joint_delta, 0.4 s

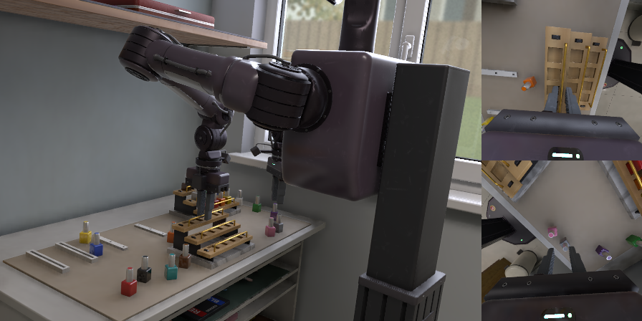R joints 110 59 -123 123 -71 0 -90, 387 -249 117, 0 0 -100, 87 -48 0, 29. L joints 103 15 -116 103 -66 7 -85, 422 28 104, 0 0 -100, -99 -14 0, 14. Torso joints 744. Base. Camera -401 857 470, 64 -75 -18, -74 -66 9

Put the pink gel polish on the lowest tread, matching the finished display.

L514505510508489513503500 B500500500
